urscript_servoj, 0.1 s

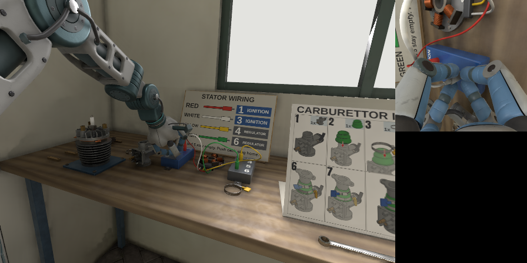R joints 89 -110 40 84 9 17 -133, 653 8 68, 63 9 -77, -68 55 -49, 11, tips 0 -17 157, 11 0 155, 0 13 155, -21 0 158. Torso joints 533. Base. Camera 119 -434 316, 81 53 -25, 55 -83 4
servoj([1.5591, -1.9250, 0.7024, 1.4691, 0.1522, 0.2911, -2.3213])
rq_move(238)
set_thumb([0.000, -0.017, 0.157])
set_index([0.011, 0.000, 0.155])
set_middle([0.000, 0.013, 0.155])
set_ring([-0.021, 0.000, 0.158])
set_torso([0.533])
set_base([0.000, 0.000, 0.0000])

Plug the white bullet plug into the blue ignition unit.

servoj([1.5584, -1.9253, 0.7107, 1.4724, 0.1536, 0.2790, -2.3191])
rq_move(255)
set_thumb([0.000, -0.013, 0.155])
set_index([0.010, 0.000, 0.154])
set_middle([0.000, 0.011, 0.155])
set_ring([-0.013, 0.000, 0.155])
set_base([0.000, 0.000, -0.0002])
